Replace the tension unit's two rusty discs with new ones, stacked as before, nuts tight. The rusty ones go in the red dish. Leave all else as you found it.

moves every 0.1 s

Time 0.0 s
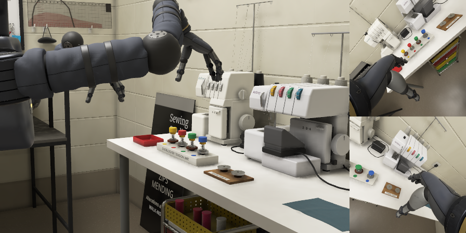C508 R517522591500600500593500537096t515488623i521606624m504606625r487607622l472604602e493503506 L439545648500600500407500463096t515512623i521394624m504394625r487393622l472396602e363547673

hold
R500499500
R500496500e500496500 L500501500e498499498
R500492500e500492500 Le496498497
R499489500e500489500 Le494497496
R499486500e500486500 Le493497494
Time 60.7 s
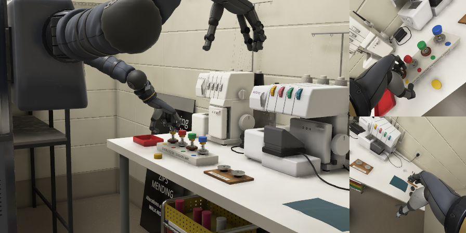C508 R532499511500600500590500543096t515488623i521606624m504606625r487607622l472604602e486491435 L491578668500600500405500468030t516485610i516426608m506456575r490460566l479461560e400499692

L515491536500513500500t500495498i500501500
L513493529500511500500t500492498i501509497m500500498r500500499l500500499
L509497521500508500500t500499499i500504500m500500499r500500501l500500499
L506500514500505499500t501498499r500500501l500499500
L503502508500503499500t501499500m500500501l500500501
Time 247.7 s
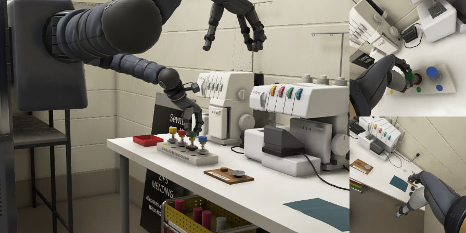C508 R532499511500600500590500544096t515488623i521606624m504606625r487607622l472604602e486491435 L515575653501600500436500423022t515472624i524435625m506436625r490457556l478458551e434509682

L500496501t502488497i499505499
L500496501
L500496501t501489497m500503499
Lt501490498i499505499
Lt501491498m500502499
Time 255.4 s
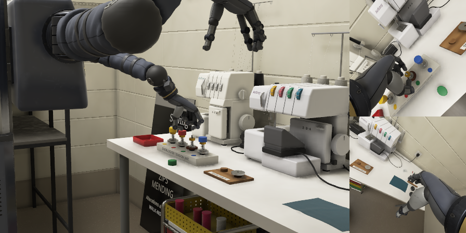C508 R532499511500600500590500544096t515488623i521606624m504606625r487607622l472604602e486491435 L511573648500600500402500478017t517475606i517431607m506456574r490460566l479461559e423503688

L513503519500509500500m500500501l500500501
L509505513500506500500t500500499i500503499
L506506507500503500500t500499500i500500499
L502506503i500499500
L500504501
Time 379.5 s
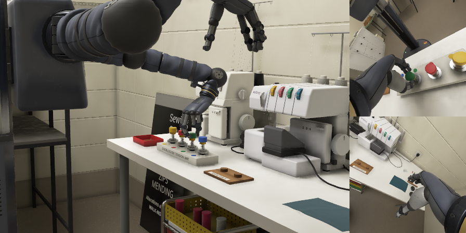C508 R532499511500600500590500543096t515488623i521606624m504606625r487607622l472604602e486491435 L515576653500600500569500572031t514476624i523430625m507431625r490457556l478458551e462508660

L500500501500450500500t501502500m500498500r500501502l500501501
L499500500500449499500r500502504l500502504e461500539
L499499500500448499500m500499500r500503505l501503504
L499499500499448499500i500499500r500501506l501501505e453495535
L499500500499448499500r500500504
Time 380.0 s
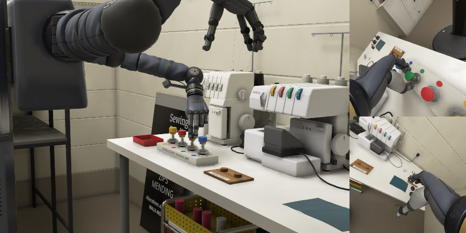C508 R532499511500600500590500544096t515488623i521606624m504606625r487607622l472604602e486491435 L515576653500600501481499598033t515478624i523430625m507430625r490459562l479461556e441507679

L500500500500448499500r500499503l500500503
L500499499499453499500r500500502e465487518
L500499499499460499500l500500502e477478512
L500500499500464500500r500501501
L500500499500469500500r500501501
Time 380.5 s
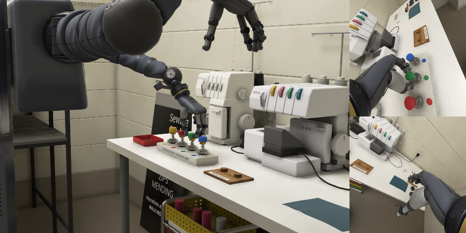C508 R532499511500600500590500544096t515488623i521606624m504606625r487607622l472604602e486492435 L515576653499600500420499561033t515478624i523429625m507430625r490459565l478461559e426499687

L500500499500474499500
L500500500500476500500e504473498
L499500500499477500500
L499499499500476500500
L499500499500472501500
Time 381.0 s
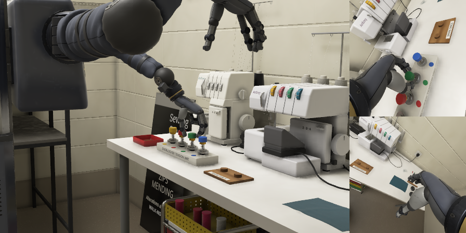C508 R532499511500600500590500544096t515488623i521606624m504606625r487607622l472604602e486491435 L514576653500600500401500514033t515478624i523429625m507430625r490460566l478461559e426490687

L501500501500469500500
L501500501500467499500
L501500500500460499500e514512494
L501499500500453500500
L501499500500449500500
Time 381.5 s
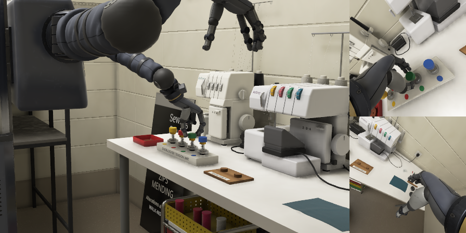C508 R532499511500600500590500543096t515488623i521606624m504606625r487607622l472604602e486491435 L515576653500600500417500444033t515478624i523429625m507430625r490460566l478461559e431497685

L500500500500448500500e537510480
L500501500500448501500
L501500500500448501500
L500501499500448501500e534514473
L499500499500450501500
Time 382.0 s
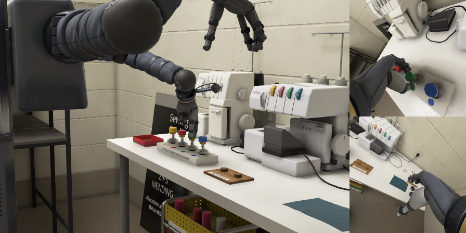C508 R532499511500600500590500544096t515488623i521606624m504606625r487607622l472604602e486491435 L515576653501600500499500400033t515478624i523429625m507430625r490460566l478461559e449504674

L499500499500457501500
L500501499500467501500
L500500500500481501500
hold
hold
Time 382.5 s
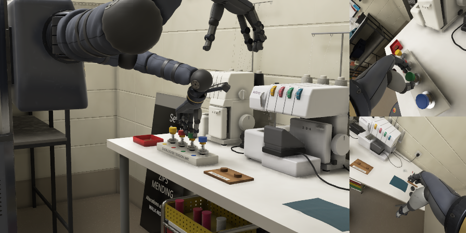C508 R532499511500600500590500544096t515488623i521606624m504606625r487607622l472604602e486491435 L515576653500600500539500408033t515478624i523429625m507430625r490460566l478461559e456509666

hold
Lt500495500i500503500m500505500
hold
Lt500495500i500503501m500505500
L500500500t500501500i500503501
Lt500499500i500499500
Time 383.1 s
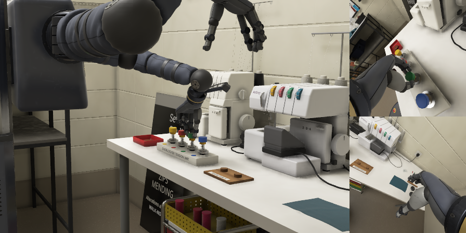C508 R532499511500600500590500543096t515488623i521606624m504606625r487607622l472604602e486491435 L515576653500600500538500408026t515475625i523433626m507434626r490460566l478461559e457509666

Lt501488497i500504499m500506498r500500499l501500499
Lt501483496i499505498m499507497r500500497l501500497
Lt501485496
L500500501500507500500t501485496m500507497r500500497l501500497e497494504
L500499501500519499500t502484495i500505498m500508497r500500497
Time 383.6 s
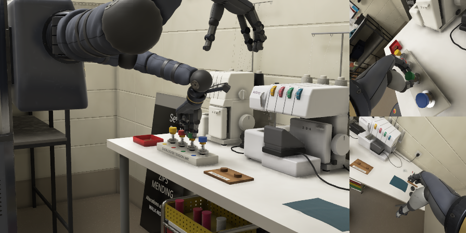C508 R532499511500600500590500543096t515488623i521606624m504606625r487607622l472604602e486491435 L515576653500600500537500407022t515472624i523434625m506436625r490460563l479461557e456508667

L499499501500532499500t502482494i500506498l500500498
L500499501500544500500t501480494i499507498m500509496r500500497l500500498e478487522
L500499502500550500500t501478493i499509498m500510496l500500498
L500499501500552499500t501476492m500511495r500499497l500499498e468483526
L500499501500553499500t501477492l500499498
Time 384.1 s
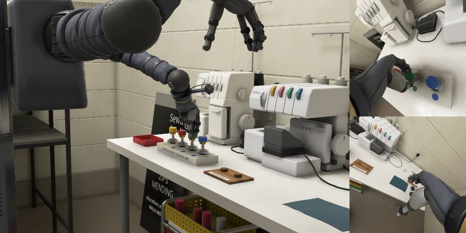C508 R532499511500600500590500544096t515488623i521606624m504606625r487607622l472604602e486491435 L515576653500600500467499406021t516472624i523435625m506436625r491460559l479460553e444501678

L501499501500553500500t501479493i499508498m499510496
L501499500500552500500t500481494i499507498m499509497r499499499l500499499e465488519
L500499500500552499500t500482494i499506498m500508497
L500499500500548499500t500483495i499505498m500507497r500499499l500499499e477486511
Re499500499 L500499500500540500500t500485496r500498499e489480504
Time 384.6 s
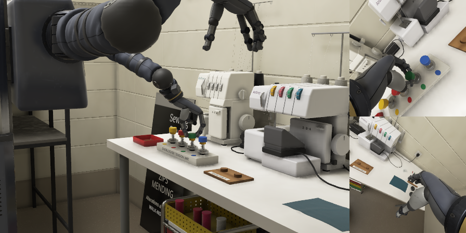C508 R532499511500600500590500544096t515488623i521606624m504606625r487607622l472604602e485491435 L515576653499600500402500481022t516471624i524434625m506436625r490459557l478459551e427495687

L500499500499533500500i499506499
L500499499499529500500t500484495i499507498e504478497
L500499500500525499500t500483494i499508498m500509496
L500499500500522499500t500483495i499507498e502498499
L500499500500521500500e493516504
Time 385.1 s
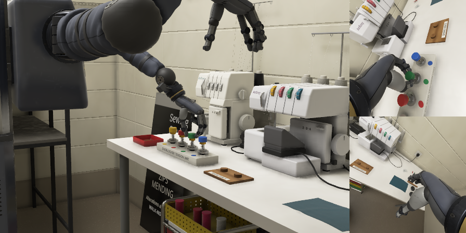C508 R532499511500600500590500544096t515488623i521606624m504606625r487607622l472604602e486491435 L515576653500600500404500528022t516471624i523434625m506436625r490457556l478458551e428487686

L500499500500521500500t500481494i499508498m500509496e492528505
L500499500500522500500e493530503
L500499500500528500500e497536500
L500499500500536500500e505540495
L500499500500542500500
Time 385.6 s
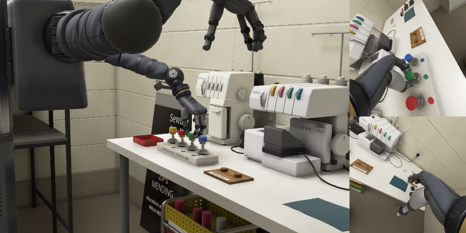C508 R532499511500600500590500544096t515488623i521606624m504606625r487607622l472604602e486491435 L515576653499600500431499573021t516471624i523434625m506436625r490457556l478458551e427504686

L500499500500547499500
L500499499500551499500
L499499499500552500500t500483495e546505473
L499499499501552500500
L499499499501553500500e546496465
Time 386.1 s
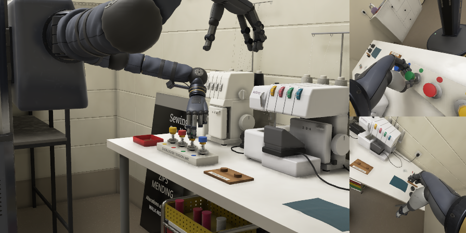C508 R532499511500600500590500543096t515488623i521606624m504606625r487607622l472604602e486491435 L515576653500600499506501600021t515471624i523434625m506435625r490457556l478458551e447510674

L499499500501553500500
L499499500501553501500e537493461
L499499500501549501500i499506498m500509497
L499499500502542500500m500508497
L499498501502530500500
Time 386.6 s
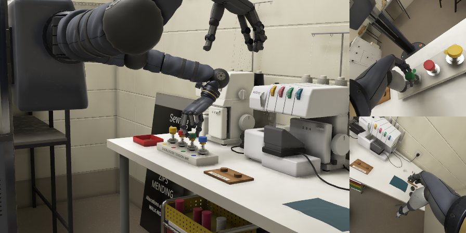C508 R533499511500600500590500544096t515488623i521606624m504606625r487607622l472604602e486491435 L515576653500600499587500549022t515472624i523435624m507436625r490457556l478458551e464508658

L499499501501515500500t500483495
L499499501501505500500
hold
hold
L499499501501497500500t500490497i500503499m500505498
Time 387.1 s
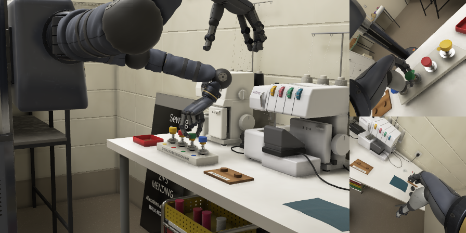C508 R532499511500600500590500544096t515488623i521606624m504606625r487607622l472604602e486491435 L515576653500600499593500536022t515472624i523435624m507436625r490457556l478458551e465508656

L499499501501493500500t500498500i500501500m500501500
L499499501501484500500t500501500i500499500m500499500
L499499501500473500500t500502500i500497500m500498500e490500513
L499500501500461500500t501503500i500496500m500497500
L500500501500453500500m500497500
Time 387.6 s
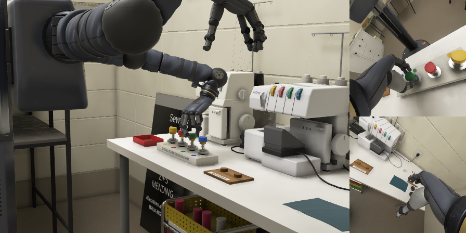C508 R532499511500600500590500544096t515488623i521606624m504606625r487607622l472604602e486491435 L515576653500600500572500570028t514475624i524432624m507433625r490457556l478458551e461508662

L500500501500449500500i500501500m500497500e465501536
L499499501500448500500t500501500i500501500m500497500r500501502l500501501
L499499500500448499500i500499501r500502506l501502505e455498537
L500500500500448499500r500501505l500502504
L500499500499448499500r500501503l501502504e454493528
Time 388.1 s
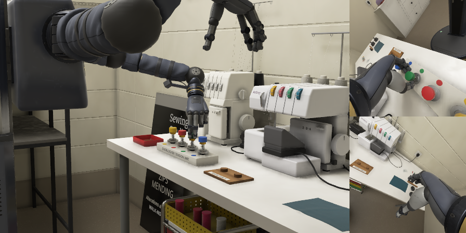C508 R532499511500600500590500544096t515488623i521606624m504606625r487607622l472604602e486491435 L515576653499600501485499599032t515477624i524430625m507429625r490459561l478460555e439508680

L499500500499449499500r500502503l501502503
L500499500500455499500r500502503
L500499499500461499500r500501503l500500502e479478511
L500499499500465499500
L500500499500469500500
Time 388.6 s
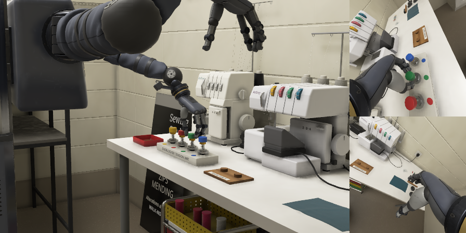C508 R532499511500600500590500544096t515488623i521606624m504606625r487607622l472604602e486491435 L515576653500600501422499563033t515477624i524430626m507429625r490461564l479462558e425499687

L500500499500472500500r500499501l500499501
L499500499499474500500e499490501
L499500500499474500500r500499501
L500500501500471500500
L501499500500468500500
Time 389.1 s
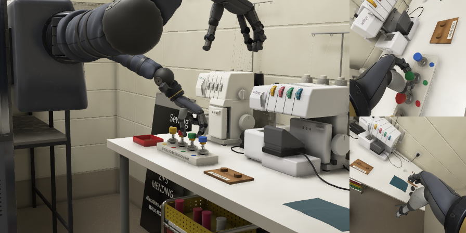C508 R532499511500600500590500544096t515488623i521606624m504606625r487607622l472604602e486492435 L514576653499600500401499516033t515477624i524430626m507429625r490460566l478461559e424495688

L501500500500466500500
L501500500501460500500
L501500500501453500500
L501499500500449499500
L500500500500448499500e534511482
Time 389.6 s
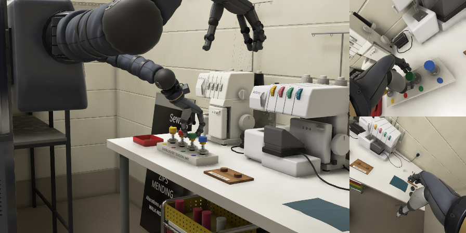C508 R532499511500600500590500544096t515488623i521606624m504606625r487607622l472604602e486492435 L515576653500600500422500437033t515477624i524430626m507429625r490460566l478461559e432504684

L500500500500448500500
L500500500500449501500
L500501500500449502500e535512473
L500500500500449501500
L500500499500456501500e526507476
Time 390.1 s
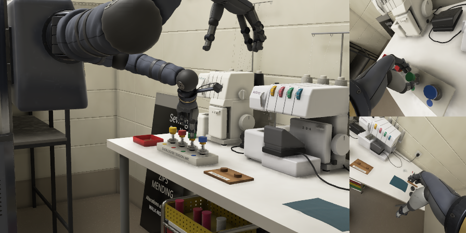C508 R532499511500600500590500543096t515488623i521606624m504606625r487607622l472604602e486491435 L515576653501600500496500400033t515477624i524430626m507429625r490460566l478461559e450510671

L499501499500465501500e522494481
L500500500500480501500
L500499500500493500500
hold
L500500500500500500500
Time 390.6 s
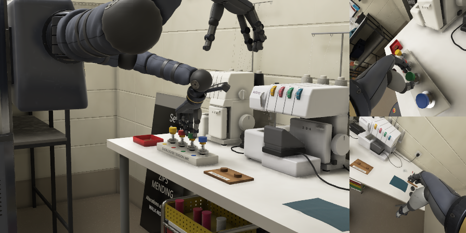C508 R532499511500600500590500544096t515488623i521606624m504606625r487607622l472604602e486491435 L515576653500600500538500408033t515477624i524430626m507429625r490460566l478461559e456509666

L500500500
Lt500497500i500504500m500503500
Lt500495500i500506500m500505500
Lt500495500m500505500
Lt500499500i500501500m499500500
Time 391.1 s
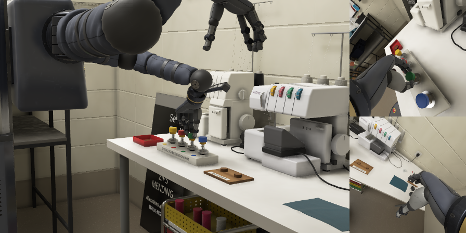C508 R532499511500600500590500544096t515488623i521606624m504606625r487607622l472604602e486491435 L515576653500600500538500408026t515475625i524434626m507433625r490460566l478461559e456509666

Lt500495499i500502499m500501499r500500499l501500499
Lt501490497i499504498m500503498r500500497l501500497
L500500500500501500500t501489497
L500500501500512500500t501488497i499506499m500505499r500500497l501500497
L500499501500525500500t501489498r500500497l501500498
L499499501500537500500r500500497l500500498e483485519
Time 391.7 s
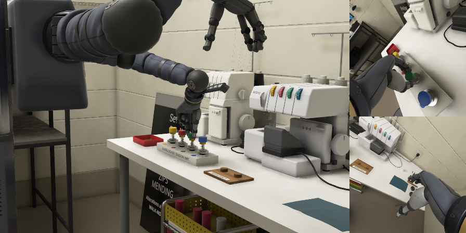C508 R532499511500600500590500544096t515488623i521606624m504606625r487607622l472604602e486491435 L515576653500600500521500402023t515473624i523435625m506435625r490460562l479461555e454508669

L500499501500547499500r500500497l500500498
L500499501500551500500t500489497m500503499r500500497l500500498
L500500500500552500500e466485526
L500500500500552500500r500499498l500499498
L500499500499552500500
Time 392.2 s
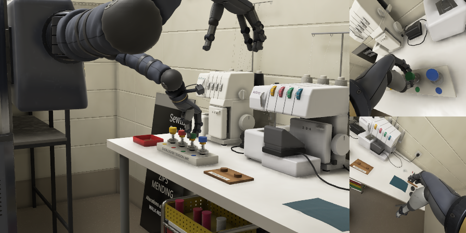C508 R532499511500600500590500544096t515488623i521606624m504606625r487607622l472604602e486491435 L515576653500600500442500418023t516473624i523435625m507435625r491460558l479461553e439500681

L500499501499552500500e463489519
L499500501499551499500r499499499l500499499
Re500500500 L499500500499544499500e482482508
L500500500499536500500
L500500500500532500500t499491498m499504498r500499499l500499500e503478498
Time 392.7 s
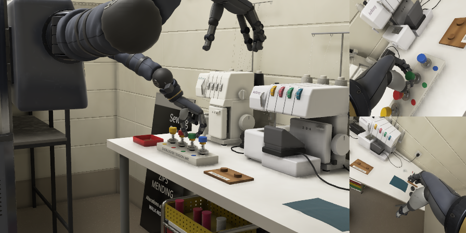C508 R532499511500600500590500543096t515488623i521606624m504606625r487607622l472604602e486491435 L515576653499600500400499499023t516472624i523434626m507434625r490458557l478459551e426492687

L500499500500529500500
L500499501500525500500e504493498
L500499501500522500500e497512502
L500499500500521499500e493523504
L500499500500522499500t497490497r500499500e492530503
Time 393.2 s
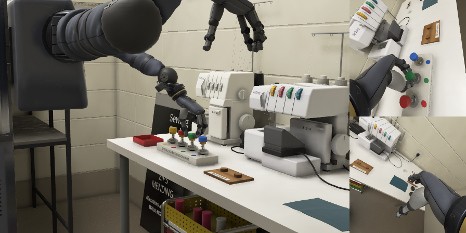C508 R532499511500600500590500543096t515488623i521606624m504606625r487607622l472604602e486491435 L515576653500600500410500543023t517473624i523434626m506435624r490458556l478458551e426492687

L500499500500528500500e497537500
L500499500500535500500e503538496
L500499500500541500500
L500500500500547500500
L500500499500551500500
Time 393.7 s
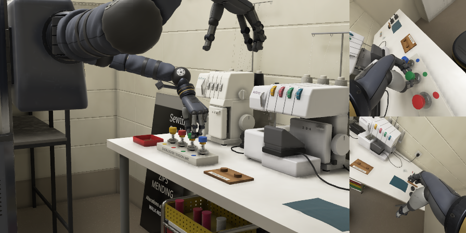C508 R532499511500600500590500544096t515488623i521606624m504606625r487607622l472604602e486491435 L515576653500600500456500590023t516472624i524434626m505435624r490457556l478458551e432508684

L500499499500552500500
L500499500500553500500e548501468
L500499500501553500500
L500499500501553500500e543492462
L499499500501553500500
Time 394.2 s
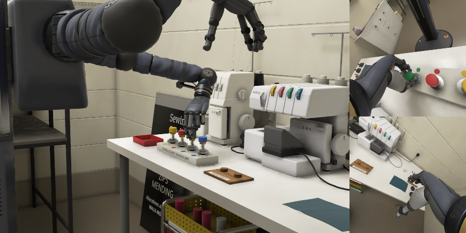C508 R532499511500600500590500543096t515488623i521606624m504606625r487607622l472604602e486491435 L515576653500600499540501592023t516472624i523435626m505435624r490457556l478458551e455510667

L500498499501551500500t496491498m501504499
L500498499501543500500
L501498499502533500500e515493483
L500498501502519500500
hold
